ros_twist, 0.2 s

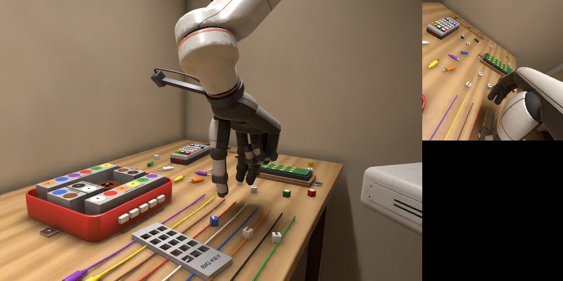R 306 388 68, 1 -2 -100, 58 -81 2, 66, tips 21 23 177, 33 110 178, 9 111 178, -14 57 94, -30 56 85. Base. Camera -249 635 281, 92 -32 -21, -32 -95 3

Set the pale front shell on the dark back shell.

twist: {linear: {x: -0.121, y: 0.151, z: -0.002}, angular: {x: 0.01, y: -0.03, z: -0.09}}
gripper: {position: 0.068}
thumb: {thumb_x: 0.000, thumb_y: 0.000, thumb_z: 0.000}
index: {index_x: 0.000, index_y: 0.000, index_z: 0.000}
middle: {middle_x: 0.000, middle_y: 0.000, middle_z: 0.000}
ring: {ring_x: 0.000, ring_y: 0.000, ring_z: 0.000}
little: {little_x: 0.000, little_y: 0.000, little_z: 0.000}
cmd_vel: {linear: {x: 0.000, y: 0.000}, angular: {z: 0.00}}
